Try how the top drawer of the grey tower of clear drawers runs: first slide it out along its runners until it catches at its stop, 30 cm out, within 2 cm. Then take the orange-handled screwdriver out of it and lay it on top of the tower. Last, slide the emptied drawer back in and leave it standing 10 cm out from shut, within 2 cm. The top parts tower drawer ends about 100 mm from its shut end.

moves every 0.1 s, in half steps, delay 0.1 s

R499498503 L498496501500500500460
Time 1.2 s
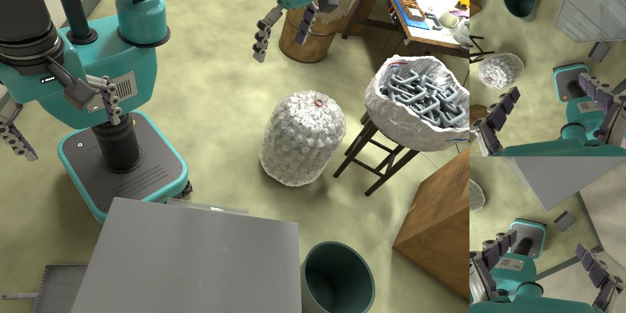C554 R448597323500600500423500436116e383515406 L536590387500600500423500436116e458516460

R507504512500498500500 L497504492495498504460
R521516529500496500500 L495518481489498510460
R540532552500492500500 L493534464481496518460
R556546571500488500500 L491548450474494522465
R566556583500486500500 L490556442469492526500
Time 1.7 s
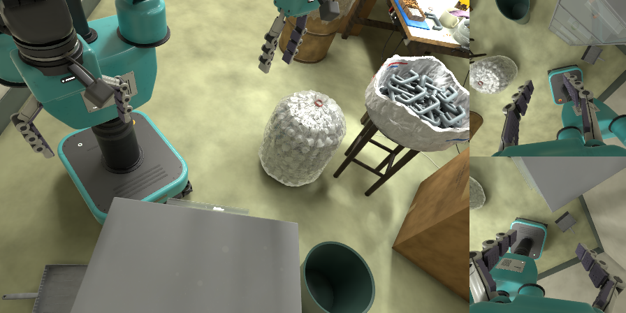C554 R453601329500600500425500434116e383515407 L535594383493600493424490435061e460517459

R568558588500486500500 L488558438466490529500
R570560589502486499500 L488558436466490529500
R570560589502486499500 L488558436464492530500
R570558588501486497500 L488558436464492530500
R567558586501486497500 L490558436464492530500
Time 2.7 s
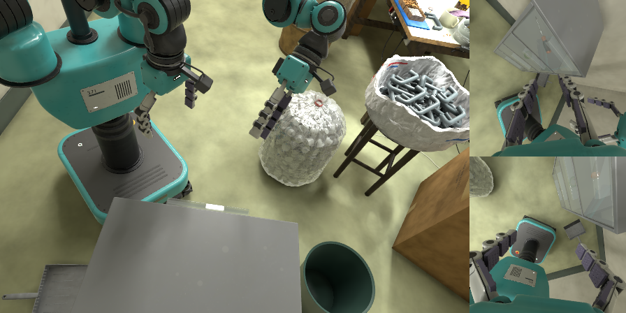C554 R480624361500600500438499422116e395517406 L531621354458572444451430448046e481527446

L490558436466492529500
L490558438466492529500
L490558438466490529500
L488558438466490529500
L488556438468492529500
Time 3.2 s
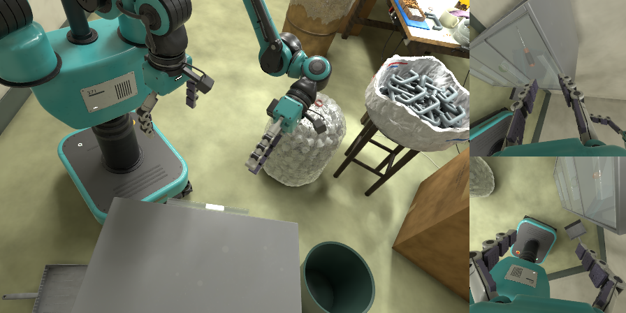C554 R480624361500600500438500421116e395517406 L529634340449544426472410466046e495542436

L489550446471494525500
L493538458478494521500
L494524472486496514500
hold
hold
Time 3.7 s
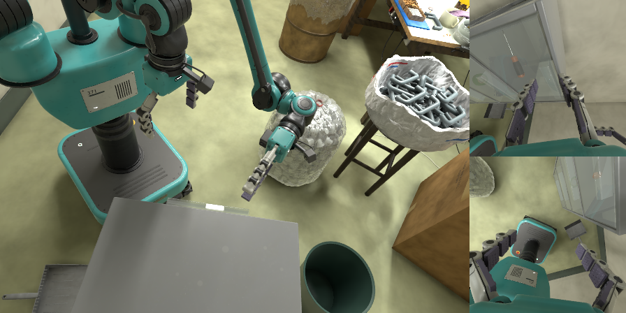C554 R480624361500600500438500421116e395517406 L527644331447522418489402482046e505560426

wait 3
R496496501
R496494501 L496492501
hold
hold
L497496499
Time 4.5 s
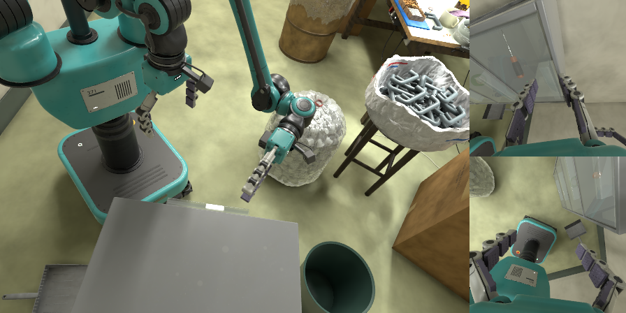C554 R480624361500600500438500422116e395517406 L527644330447521418489402482046e505561426

hold
hold
L497498497
L488502483
L478508468497498499500
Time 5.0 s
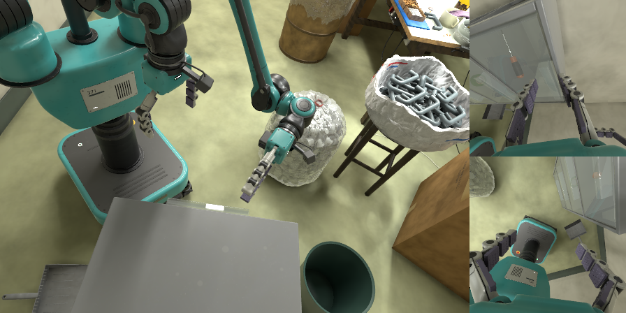C554 R480624361500600500438500421116e395517406 L527644330447521418489402482046e505561426

L470510458
L470510458
L479504471
L489500487
hold
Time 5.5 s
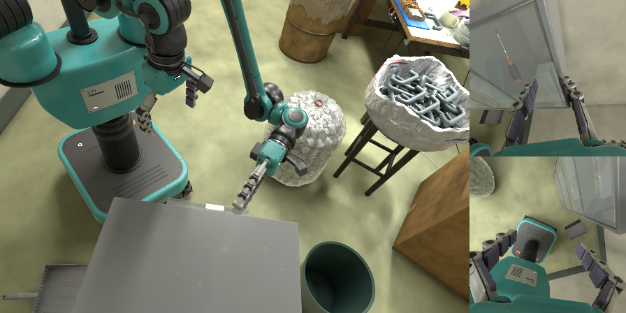C554 R480624361500600500438500421116e395517406 L522646322448520417489402483046e503564421

L498498501500500500460
L498498501500500500460
L498498501500500500460
L498496501500500500460
L498496501500500500474
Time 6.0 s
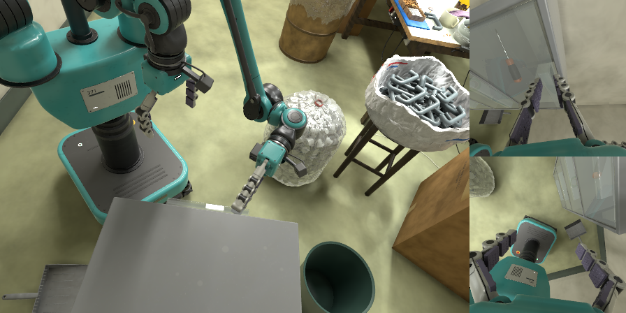C554 R480624361500600500438500422116e395517406 L522646322448521417489402483025e503564421

hold
L498494505
L499494526
L503496556
L506496593
L508496623
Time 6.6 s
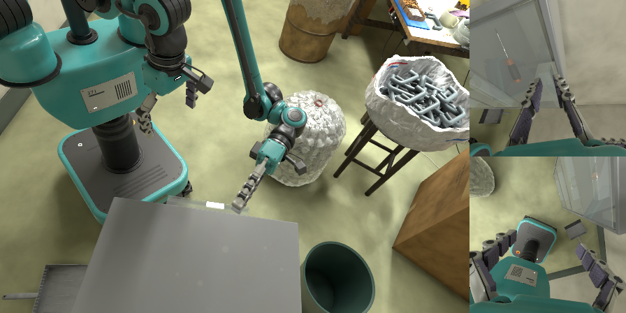C554 R480624361500600500438500422116e395517406 L522646325448520417489402483025e503563422

L510496633
L510496633
L510496633
R501498502500500500460 L510496635
R519500506500498500460 L508496635
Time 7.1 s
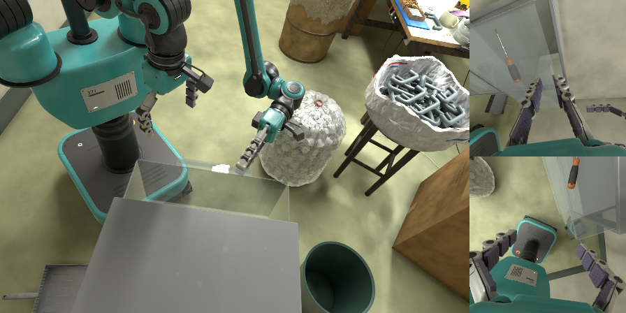C554 R480624361500600500438500422116e395517406 L525646355448520417489402483025e510557437

R545504512500496500460 L510496633
R577506519500494500500 L510496633
R600510524499492498460 L509496631
R609512526499492498470 L508496623
R609512526499492498500 L507496608
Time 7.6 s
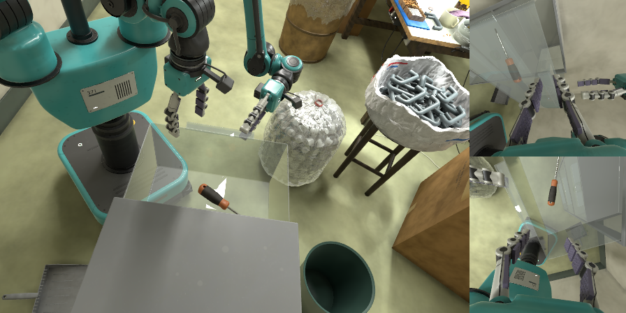C554 R491625364499600500441500420076e404520404 L527646381448520417489402483025e514555450

R591510522499492498500 L505496583
R567506516 L501496557
R535502509 L500496530
R514498503
R501496502 L498496505
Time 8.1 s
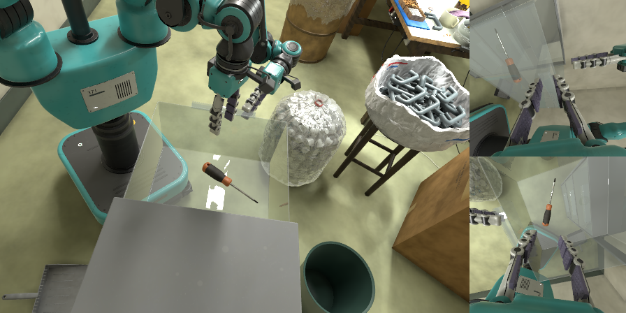C554 R510628368500600500444500417048e417526402 L529646398448520417489402483025e516554460

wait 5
R496496501
hold
hold
L498496501500500500500
hold
hold
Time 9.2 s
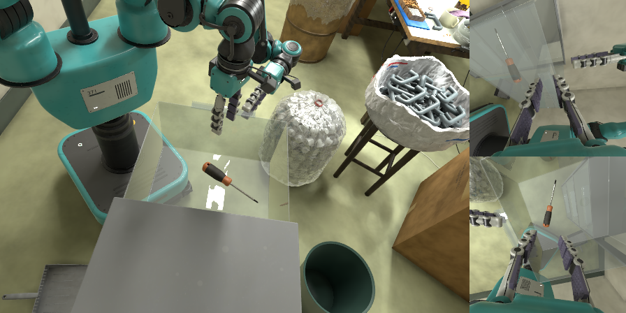C554 R510628368500600500444500417048e417526402 L529646398448520417490402483025e516554460

hold
hold
R496496501
hold
hold
R498496501
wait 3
R496524501500498500500 L498496501500500500531
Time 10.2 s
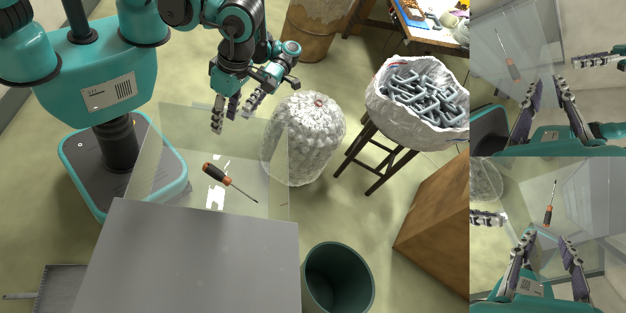C554 R510628368500600500444500417048e417526402 L529646398448520417490402483025e516554460

R496554501
R497588499
R497610499
R497624499
R496628499
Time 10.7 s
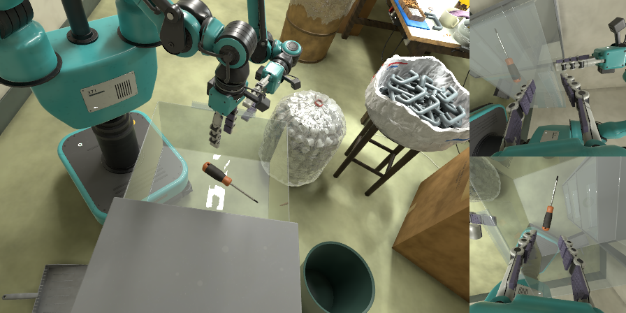C554 R510644368500600500445500416048e422530400 L529646398448520417490402483056e516554460

R496626501
R496622501
R498602501
R498576501
R496542501
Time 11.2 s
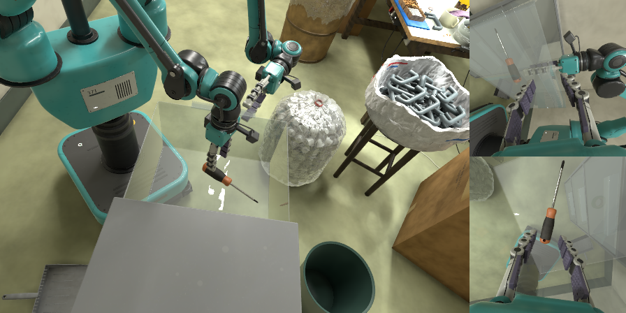C554 R510671368500600500445500416048e435542395 L529646398448520417490402483056e516554460

hold
hold
R497496499
hold
hold
hold
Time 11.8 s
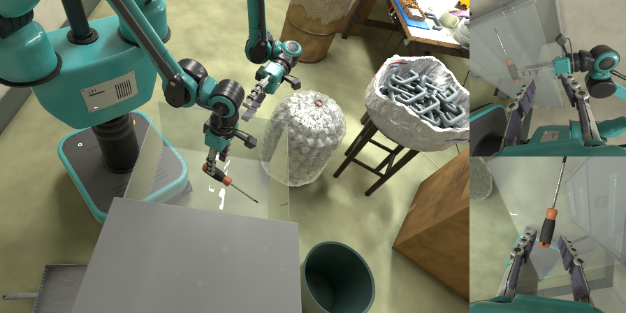C554 R510675368500600500445500416048e438546394 L529646398448520417490402483056e516554460

hold
R500496500
hold
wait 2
R500514500500498500500
R502530499
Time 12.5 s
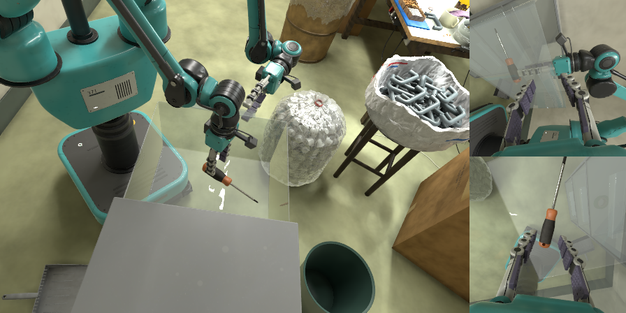C554 R510675368500600500445500416048e438546394 L529646398448520417490402483056e516554460

R502544499
R500548500
R498544501
R498536501
R498522501
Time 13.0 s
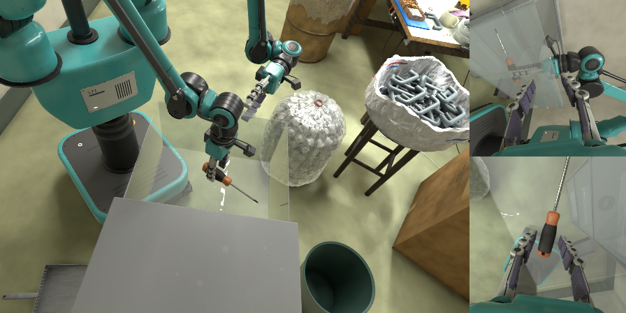C554 R511684368500600500446500416048e443552393 L529646398448520417490402483056e516554460

hold
hold
R497496499500500500460
R497496499500500500460
R497496499500500500460
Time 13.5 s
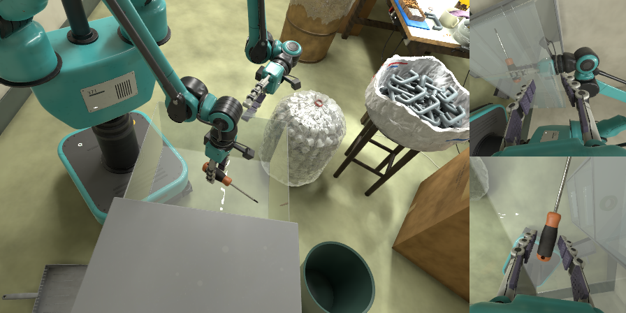C554 R511687368500600500446500416041e444554392 L529646398448520417490402483056e516554460

R498498501500500500467
R498494501
R498474501
R498450501
R498420501
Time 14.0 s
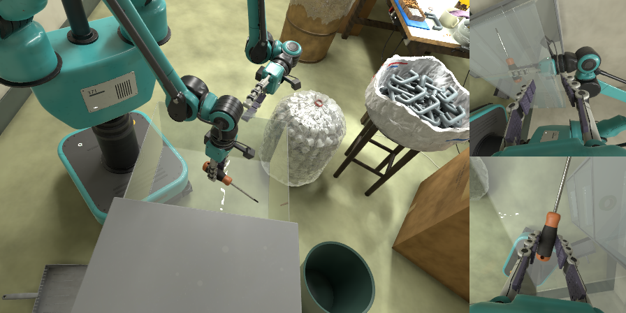C554 R511683368500600500446500416032e443552393 L529646398448520417490402483056e516554460

R498404501
R498410501
R498430501
R498458501
hold
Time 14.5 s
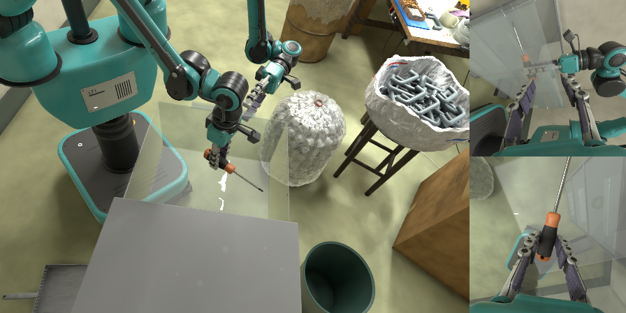C554 R511668368500600500446500416032e436543395 L529646398448520417490402483056e516554460

hold
hold
R497470491
R496442482
R492410471
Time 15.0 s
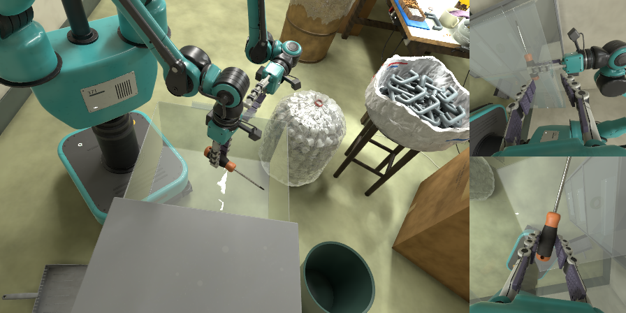C554 R511664367500600500446500416032e434541395 L529646398448520417490402483056e516554460

R492390465
R492376460
R491372458
R492374454
R490380444
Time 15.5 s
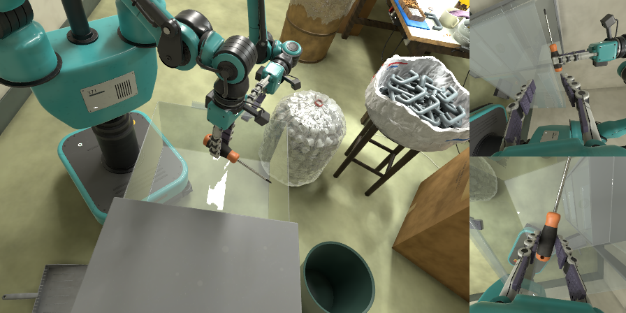C554 R510640360499600500446500416032e424532396 L529646398448520417490402483056e516554460

R488396426
R485416405
R485444386
R484468374
R485488369499500498500
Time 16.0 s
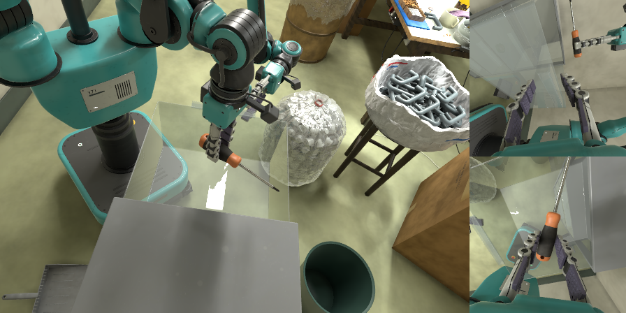C554 R507622341500600500446500416032e418530393 L529646398448520417490402483056e516554460

R485496369
R483500370
R482502368
R483504370
R484510374
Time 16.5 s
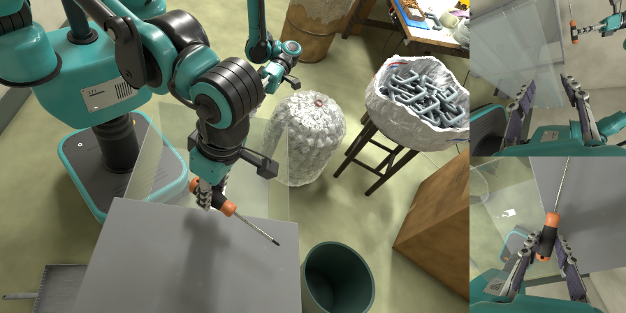C554 R504622309500600501446501416032e423540376 L529646398448520417490402483056e516554460

R486526397
R490544425
R493552458
R496548482498500501514
R496530495
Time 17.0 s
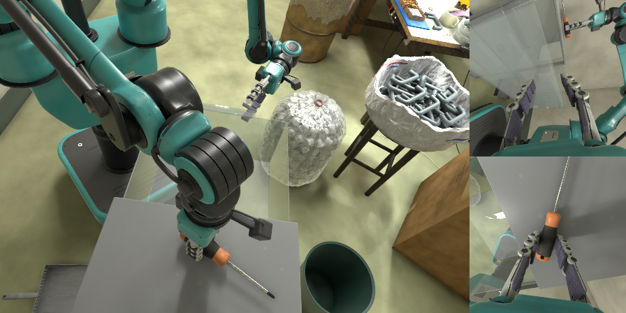C554 R502630294500600501446500416032e425550368 L529646398448520417490402483056e516554460

hold
R498502501
hold
R498498501
hold
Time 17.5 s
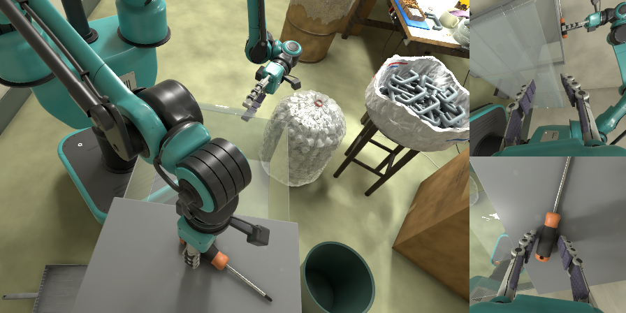C554 R502633294500600500446500416046e426551367 L529646398448520417490402483056e516554460

hold
R498470501 L495496487501500497500
R494444502500500500540 L494496470
R485418512499500498540 L493496451
R470408523499500498540 L492496437
R452406543500500500540 L489496417
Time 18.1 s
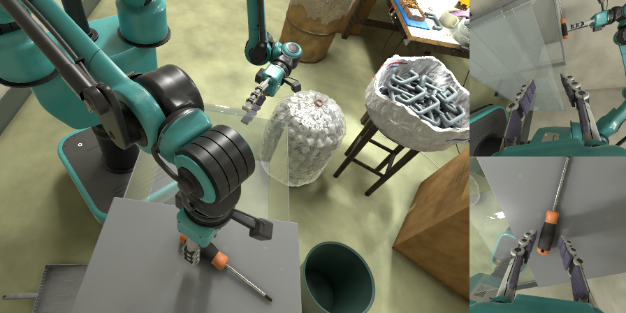C554 R502626294500600500446500416054e425549368 L529646393448521417489402483056e515554457

R437410557500500500540 L488496396
R439426554 L486496379
R450444544 L486496373
R471468525 L485496369
R485484512 L487496371
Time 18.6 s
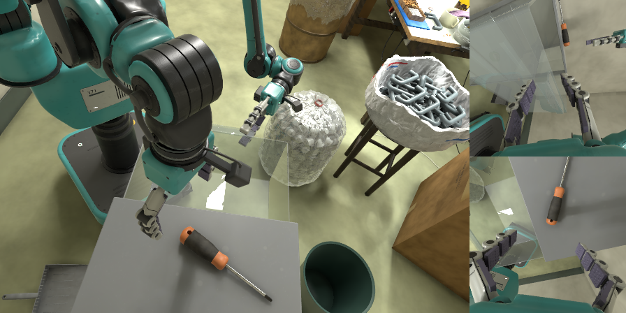C554 R491608304500600499446500416116e414533379 L526646372448521417489402482056e512555445

L488496379
L489496391
L491496416
L491496439
L494496466
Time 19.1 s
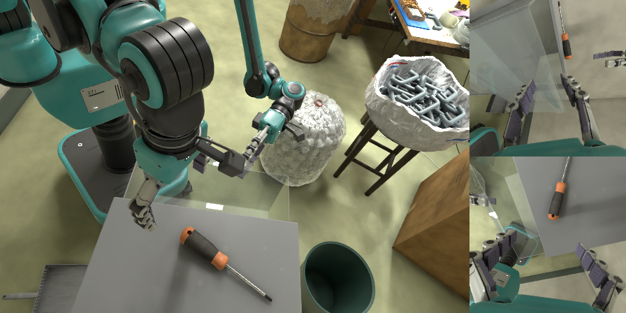C554 R489607306500600500446500416116e412532380 L524646346448521417489402482056e507558432

hold
hold
hold
L499496522
L502496546
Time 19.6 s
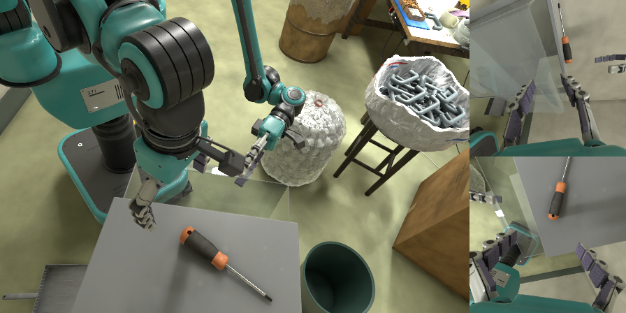C554 R489607306500600500446500416116e412532380 L524646342448521417489402482056e506559430

L504492577
L507486597500502500540
L508472604500502500540
L508462599500502500540
L503460580500500500540
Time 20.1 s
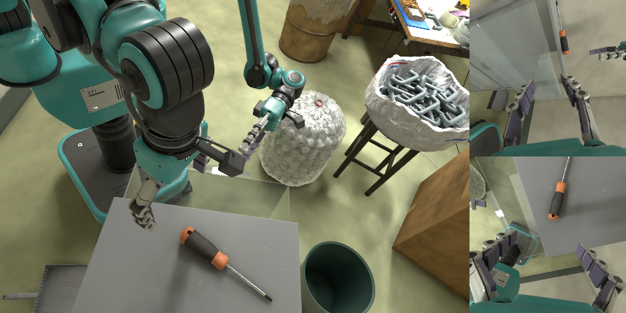C554 R489607306500600500446500416116e412532380 L525643360448521417489402483062e508555438

L502468559500500500540
L499480532500500500521
L499488515500502500500
hold
hold
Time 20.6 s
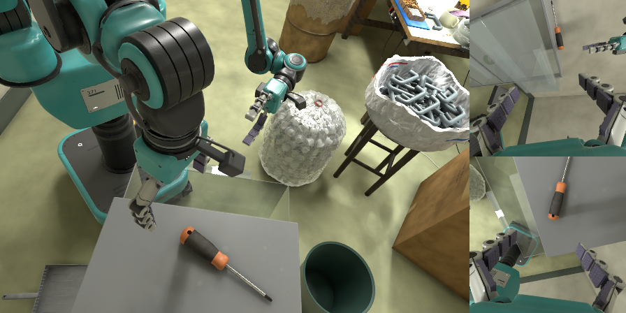C554 R489607306500600500446500416116e412532380 L526639369448521417489402483116e508549445

hold
hold
hold
hold
hold
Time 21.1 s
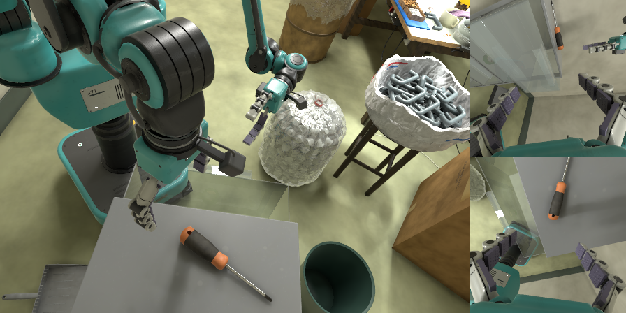C554 R489607306500600500446500416116e412532380 L526639370448521417489402483116e508549445

hold
hold
hold
hold
hold
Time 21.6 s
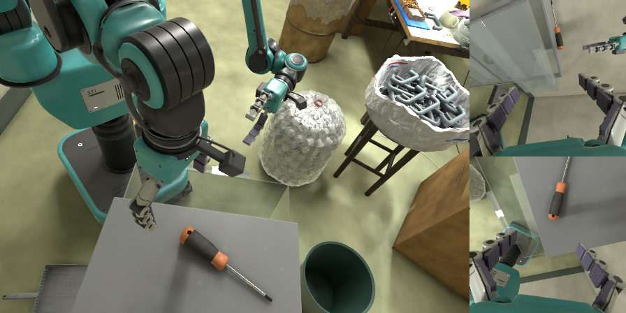C554 R489607306500600500446500416116e412532380 L526639369447521417489402483116e508549445

done
